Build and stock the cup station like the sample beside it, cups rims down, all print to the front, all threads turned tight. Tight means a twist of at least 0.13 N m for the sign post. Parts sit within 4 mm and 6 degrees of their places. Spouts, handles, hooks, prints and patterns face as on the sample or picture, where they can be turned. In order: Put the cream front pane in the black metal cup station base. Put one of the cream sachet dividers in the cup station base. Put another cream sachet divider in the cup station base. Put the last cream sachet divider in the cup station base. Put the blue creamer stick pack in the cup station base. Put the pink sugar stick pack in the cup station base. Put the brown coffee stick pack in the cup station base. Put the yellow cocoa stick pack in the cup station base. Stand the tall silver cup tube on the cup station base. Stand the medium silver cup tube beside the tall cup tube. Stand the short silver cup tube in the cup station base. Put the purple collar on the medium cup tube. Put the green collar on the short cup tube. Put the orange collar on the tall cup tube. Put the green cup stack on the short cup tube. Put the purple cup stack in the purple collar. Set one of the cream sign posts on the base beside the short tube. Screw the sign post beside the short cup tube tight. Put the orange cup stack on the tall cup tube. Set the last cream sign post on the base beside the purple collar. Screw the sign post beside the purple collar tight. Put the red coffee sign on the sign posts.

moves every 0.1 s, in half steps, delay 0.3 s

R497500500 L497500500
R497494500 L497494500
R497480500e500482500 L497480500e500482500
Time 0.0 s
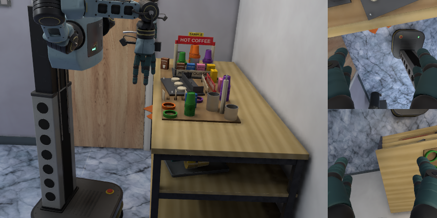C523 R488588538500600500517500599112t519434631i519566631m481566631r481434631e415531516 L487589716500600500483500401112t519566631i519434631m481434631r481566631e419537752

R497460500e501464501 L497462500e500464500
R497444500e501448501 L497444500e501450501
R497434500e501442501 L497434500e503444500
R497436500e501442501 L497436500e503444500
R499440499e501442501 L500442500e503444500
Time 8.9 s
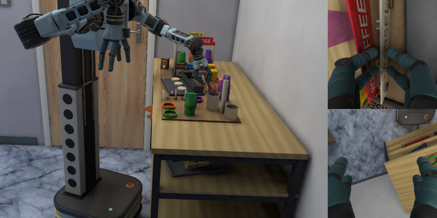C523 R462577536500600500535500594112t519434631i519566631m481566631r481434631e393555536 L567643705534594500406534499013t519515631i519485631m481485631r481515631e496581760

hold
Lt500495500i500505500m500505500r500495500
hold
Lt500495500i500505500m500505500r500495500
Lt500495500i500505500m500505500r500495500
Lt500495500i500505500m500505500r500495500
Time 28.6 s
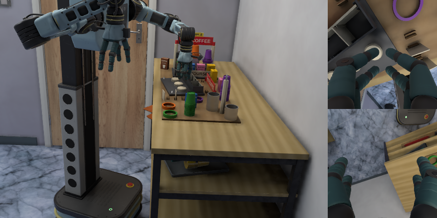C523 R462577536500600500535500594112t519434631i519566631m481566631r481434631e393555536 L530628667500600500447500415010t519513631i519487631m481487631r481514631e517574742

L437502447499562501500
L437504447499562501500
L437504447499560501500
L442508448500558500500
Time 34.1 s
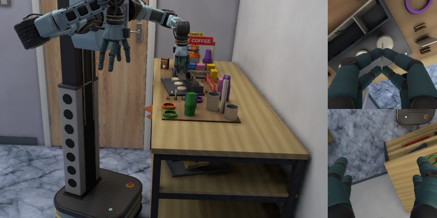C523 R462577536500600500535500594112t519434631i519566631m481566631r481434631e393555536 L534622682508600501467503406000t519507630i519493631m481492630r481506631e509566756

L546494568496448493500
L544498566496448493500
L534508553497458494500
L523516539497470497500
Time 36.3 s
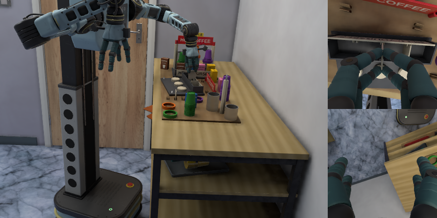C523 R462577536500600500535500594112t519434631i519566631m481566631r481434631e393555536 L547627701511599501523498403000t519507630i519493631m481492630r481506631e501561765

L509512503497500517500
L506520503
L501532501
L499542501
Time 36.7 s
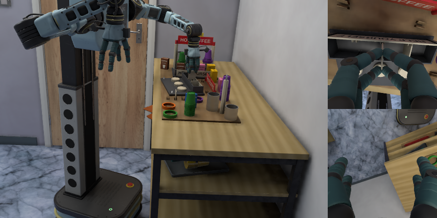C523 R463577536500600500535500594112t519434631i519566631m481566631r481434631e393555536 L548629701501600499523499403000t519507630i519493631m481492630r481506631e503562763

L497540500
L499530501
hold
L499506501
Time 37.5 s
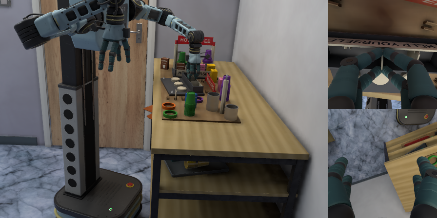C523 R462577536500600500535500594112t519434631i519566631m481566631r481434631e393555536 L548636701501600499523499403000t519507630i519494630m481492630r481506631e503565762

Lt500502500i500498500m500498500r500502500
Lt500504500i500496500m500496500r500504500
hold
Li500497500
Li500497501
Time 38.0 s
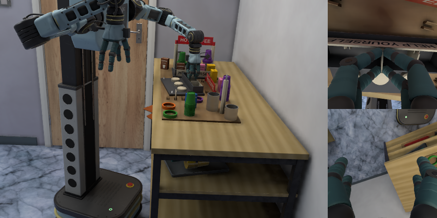C523 R462577536500600500535500594112t519434631i519566631m481566631r481434631e393555536 L548636701501600499523499403001t519509631i519492630m481490631r481508631e503565762

Lt500501500i500497501
L497490500t500501500
L496474496500496500500i500497501m500501500
L490458485500486500500t500499500r500502499
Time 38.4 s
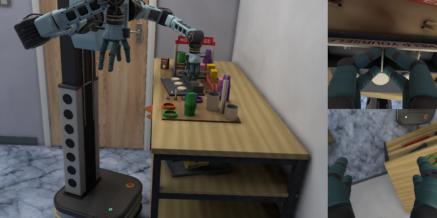C523 R462577536500600500535500594112t519434631i519566631m481566631r481434631e393555536 L548636701500600499523499403005t519512630i519490630m481488630r481510631e503565762

L481450465499472501500t500500501m500500501r500503500
L473454445499458501500t500501501
L467470434500450500500i500499500m500499500
L464484428501446501500m500499500e532520464
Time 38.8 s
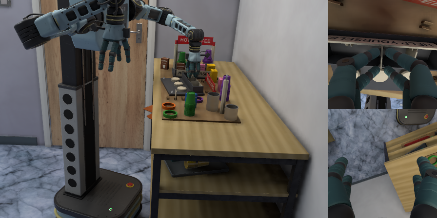C523 R462577537500600500535500594112t519434631i519566631m481566631r481434631e393555536 L547631699500600499530499405008t519512630i519488631m481488631r481512631e504564762

L465496427501446501500
L464500428500444500500
L464502428500444500500
L464502428500444500500
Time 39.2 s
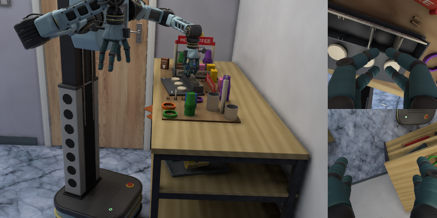C523 R462577536500600500535500594112t519434631i519566631m481566631r481434631e393555536 L542627688500600500556500417010t519513631i519487631m481487631r481513631e508567757

L464504428500444500500
L464504428500444500500
L464504428500444500500
L464504428499444501500
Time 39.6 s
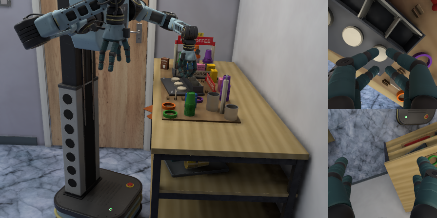C523 R462577536500600500535500594112t519434631i519566631m481566631r481434631e393555536 L537627677500600500577500436010t519513631i519487631m481487631r481513631e513573749

L464504428499446501500
L463504430500446500500
L463506430500444500500
L467510437500450500500
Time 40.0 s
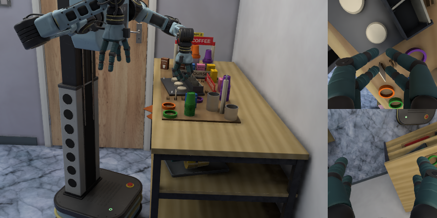C523 R462577536500600500535500594112t519434631i519566631m481566631r481434631e393555536 L531628665500600500593500463010t519513631i519487631m481487631r481513631e517578738

L474518449499460499500
L483520469499474499500
L490516487
hold
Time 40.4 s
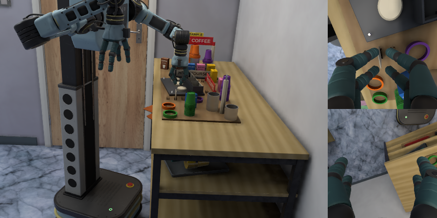C523 R462577536500600500535500594112t519434631i519566631m481566631r481434631e393555536 L525630653500600501600500493010t519513631i519487631m481487631r481513631e518583728

L499502501
hold
hold
L500514503
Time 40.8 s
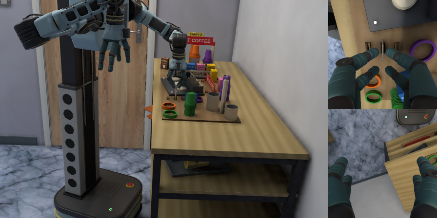C523 R462577536500600500535500594112t519434631i519566631m481566631r481434631e393555536 L524632650500600500600500501010t519513631i519487631m481487631r481513631e518585726

L500528503
L501538504
L500536503
L499526504
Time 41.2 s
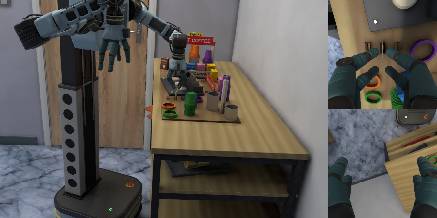C523 R462577536500600500535500594112t519434631i519566631m481566631r481434631e393555536 L524634650500600500600500501010t519513631i519487631m481487631r481513631e518585726

hold
hold
hold
hold
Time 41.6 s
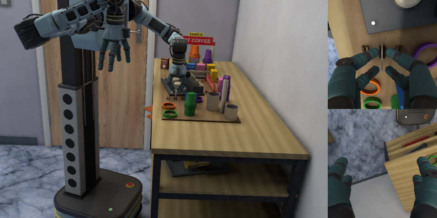C523 R462577536500600500535500594112t519434631i519566631m481566631r481434631e393555536 L524639650500600500600500501010t519513631i519487631m481487631r481513631e517587727

Lt500495500i500505500m500505500r500495500
hold
Lt500495500i500505500m500505500r500495500
Lt500495500i500505500m500505500r500495500
Lt500498500i500503500m500505500r500495500
L499500501t500496498i500506497m500506497r500494497
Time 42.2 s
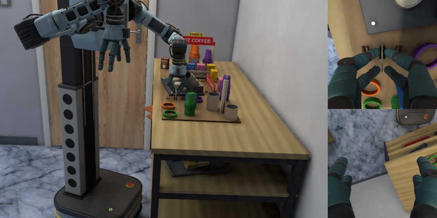C523 R462577536500600500535500594112t519434631i519566631m481566631r481434631e393555536 L524639651500600500600500501002t519508631i519491631m481491631r481509631e517587727

Lt500492496i500512494m500512494r500488494
Lt500489494i500517491m500516491r500484491
Lt500490495i500516492
hold
L499496501
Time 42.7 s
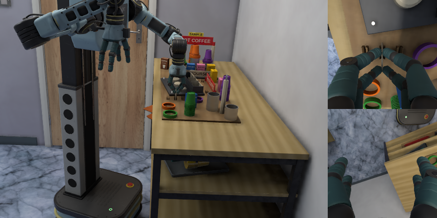C523 R462577536500600500535500594112t519434631i519566631m481566631r481434631e393555536 L524639650500600500600500501000t519506631i519492631m481493631r481507631e517587727

L499482501
L500464506500502500500
L504446521500512500500
L510438541501524499500
L516446561501536499500
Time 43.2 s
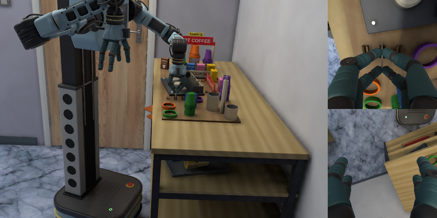C523 R462577536500600500535500594112t519434631i519566631m481566631r481434631e393555536 L524637650500600500600500501000t519506631i519492631m481493631r481507631e517586726

L520460573500544497500
L522474580501548496500
L522480583501550496500
L522482583503550497500
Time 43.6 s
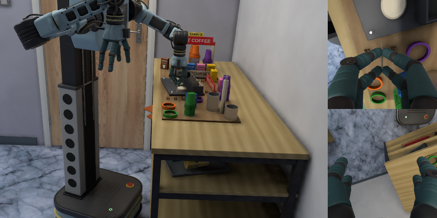C523 R462577536500600500535500594112t519434631i519566631m481566631r481434631e393555536 L526628658501600500599499484000t519506631i519492631m481493631r481507631e518581734

L523482585504550496500
L525482583504550496500
L522482583504550496500
L522482583504550496500
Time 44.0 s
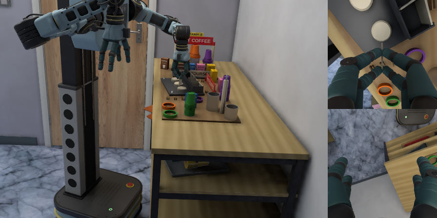C523 R462577536500600500535500594112t519434631i519566631m481566631r481434631e393555536 L530625672504600500590497456000t519506631i519492631m481493631r481507631e514574747

L522482583506550497500
L523482582506550497500
L523480582506550497500
L523480582504550496500
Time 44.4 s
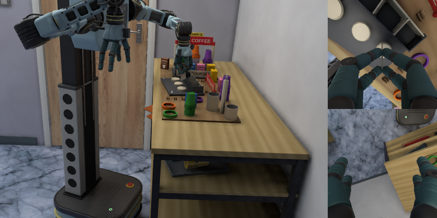C523 R462577536500600500535500594112t519434631i519566631m481566631r481434631e393555536 L535622685507600501574496433000t519506631i519492631m481493631r481507631e508566758

L522482583504550496500
L522484583506548497500
L522486583507548496500
L522498580507548496500
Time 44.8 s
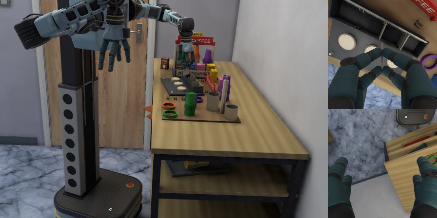C523 R462577536500600500535500594112t519434631i519566631m481566631r481434631e393555536 L539619699509600501552497414000t519506631i519492631m481493631r481507631e500559766

L520514576507546496500
L515528556506534497500
L509534537504522499500
L503526517
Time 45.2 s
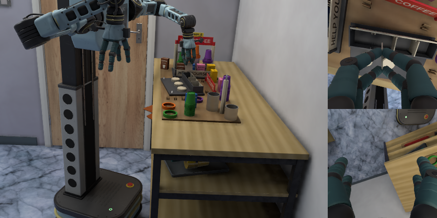C523 R462577537500600500535500594112t519434631i519566631m481566631r481434631e394555536 L543618712511599502527499404000t519506631i519492631m481493631r481507631e492552771

hold
hold
hold
L497500500
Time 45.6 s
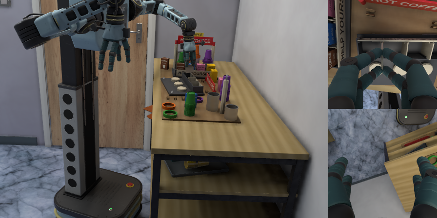C523 R463577537500600500535500594112t519434631i519566631m481566631r481434631e394555536 L544623716512599503517501401000t519506631i519492631m481493631r481507631e490551772

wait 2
L499506501499498499500
L497512500
L497518500
L497518500500498500500
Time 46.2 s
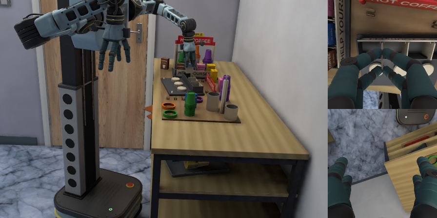C523 R462577537500600500535500594112t519434631i519566631m481566631r481434631e394555536 L544623716512599503517500402000t519506631i519492631m481493631r481507631e490551772

L497514500
hold
L497504500499500504500
L499502501497500509500
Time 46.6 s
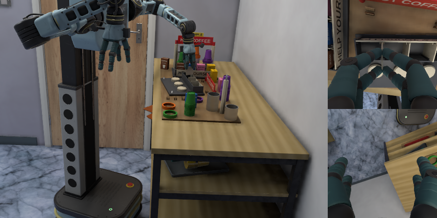C523 R462577537500600500535500594112t519434631i519566631m481566631r481434631e394555536 L544626716512599502518500402000t519506631i519492631m481493631r481507631e491552772

L504504501496500516500
L509506503496500521500
L509512503496500518500
L506518503
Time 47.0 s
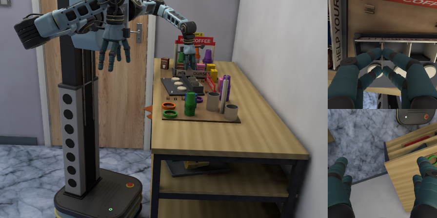C523 R462577537500600500535500594112t519434631i519566631m481566631r481434631e394555536 L544627716506600501519500402000t519506631i519492631m481493631r481507631e491553771

L501532501t500492496i500516492
L499542501
L497540500
L497530500
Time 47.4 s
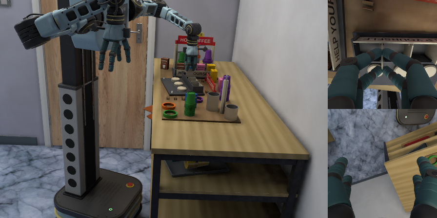C523 R463577537500600500535500594112t519434631i519566631m481566631r481434631e393555536 L546630716500600500519500402000t519506631i519493631m481493631r481507631e494555770

hold
hold
hold
hold
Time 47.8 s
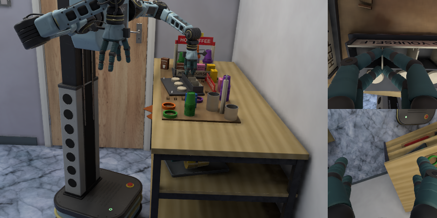C523 R462577537500600500535500594112t519434631i519566631m481566631r481434631e393555536 L545636716500600500519500402000t519507631i519493631m481493631r481507631e495557769

Lt500496498i500508496m500508496r500492496
Lt500499500i500499500m500499500r500499500
Lt500502500i500498500m500498500r500502500
Lt500504500i500496500m500496500r500504500
L499500501t500511500i500490500m500490500r500511500
Lt500520500i500479500m500480500r500520500
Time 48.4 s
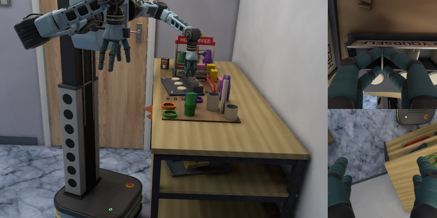C523 R462577537500600500535500594112t519434631i519566631m481566631r481434631e393555536 L545636716500600500519500402001t519508631i519491631m481491631r481508631e495557769

Lm500483500r500517500
Lt500514500i500483500m500489500
Lt500504500i500489499
Li500493499
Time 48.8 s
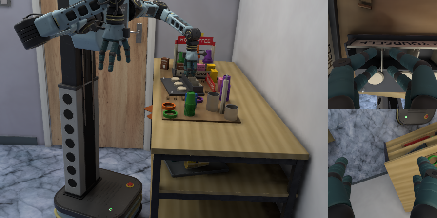C523 R462577537500600500535500594112t519434631i519566631m481566631r481434631e393555536 L545636716500600500519500402033t519525631i519476631m481476631r481524631e495557769

L497492497t500498500i500501500
L499478490i500505501
L497468469500498500500
L495466436500494500500
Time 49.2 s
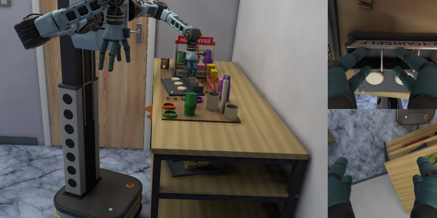C523 R462577537500600500535500594112t519434631i519566631m481566631r481434631e393555536 L545636716500600500519500402047t519529631i519466630m481472631r481528631e495557769

L494470404500490500500i500502500e548536463
L495478380500488500500e563546447
L495482369500488500500
L493486364500488500500
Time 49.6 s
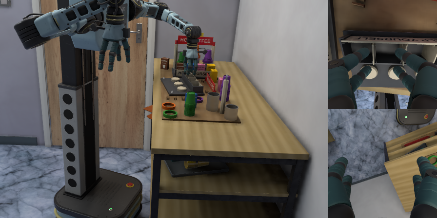C523 R462577537500600500535500594112t519434631i519566631m481566631r481434631e394555536 L545630705500600500522500403041t519528631i519471631m481472631r481528631e498560766

L492486363500488500500
L492488363499486499500
L492486363499486499500
L490486364499486499500
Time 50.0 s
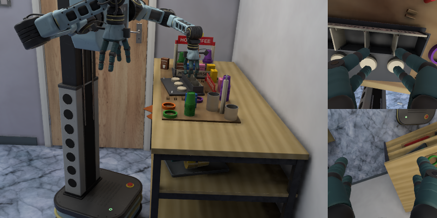C523 R463577536500600500535500594112t519434631i519566631m481566631r481434631e394555536 L544628686500600500528500404041t519528631i519471631m481472631r481528631e510568754

L492486363499488499500
L490488364500488500500
L492488363499488499500
L490488364499488499500
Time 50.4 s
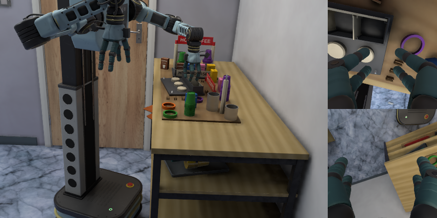C523 R462577536500600500535500594112t519434631i519566631m481566631r481434631e394555536 L543626663500600500536500407041t519528631i519471631m481472631r481528631e520575736

L492488369499488499500
L492490377499488499500
L494498398497490500500
L495508428
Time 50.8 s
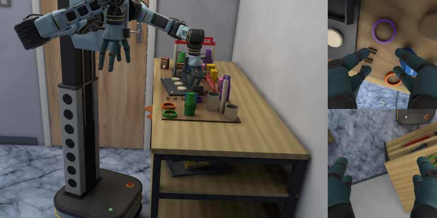C523 R462577536500600500535500594112t519434631i519566631m481566631r481434631e393555536 L542625640500600501542501409041t519528631i519471631m481472631r481528631e524577714

L498514459497496500500
L500512483499498499500
hold
L499502501
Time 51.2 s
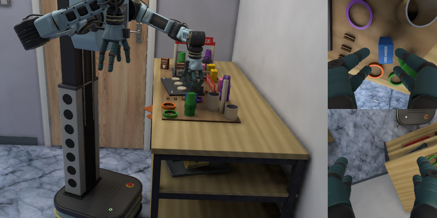C523 R462577536500600500535500594112t519434631i519566631m481566631r481434631e393555536 L541625625499600500546501411041t519528631i519471631m481472631r481528631e524576700

hold
hold
hold
hold
L499500504
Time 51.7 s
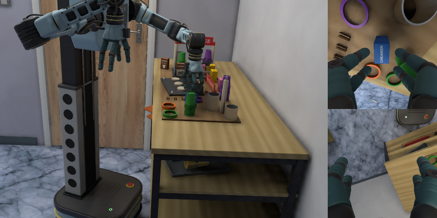C523 R462577536500600500535500594112t519434631i519566631m481566631r481434631e393555536 L541626625500600500547500412041t519528631i519471631m481472631r481528631e524576699

hold
L499500504
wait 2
L499512504
L500526506
L500540506
L500546503
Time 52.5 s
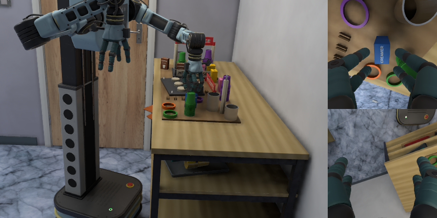C523 R462577536500600500535500594112t519434631i519566631m481566631r481434631e393555536 L541627625500600500547500412041t519528631i519471631m481472631r481528631e524577700

L500544503
L499538501
L499526504
hold
